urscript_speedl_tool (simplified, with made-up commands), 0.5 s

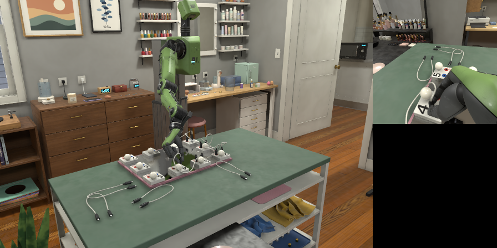R -40 515 1168, 40 82 -41, -78 6 -62, 1, tips 14 36 125, 17 58 126, 7 45 66, -10 42 59. Base. Camera 1415, -1 29 96, 100 2 0

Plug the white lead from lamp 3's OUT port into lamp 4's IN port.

speedl(in_tool([0.001, 0.004, -0.002, 0.02, -0.04, 0.16]), a=5)
rq_move(255)
set_thumb([0.000, 0.000, 0.000])
set_index([-0.002, 0.003, 0.002])
set_middle([0.000, 0.000, 0.000])
set_ring([0.000, 0.000, 0.000])
set_base([0.000, 0.000, 0.000])
